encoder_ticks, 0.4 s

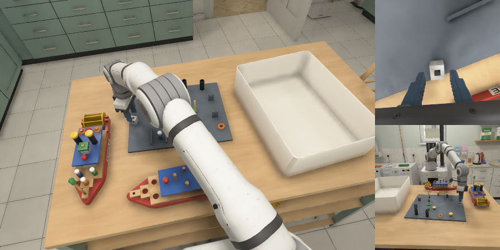R joints -25 65 53 0 61 137, 716 302 60, 0 0 -100, -92 39 0, 39. Torso joints 568. Base. Camera 49 156 796, 60 -8 -79, -18 -98 -5
1767,2793,2657,2051,2743,3610,39,568,0,0,2048

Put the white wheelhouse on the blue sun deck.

1768,2819,2651,2052,2723,3609,39,568,0,0,2048
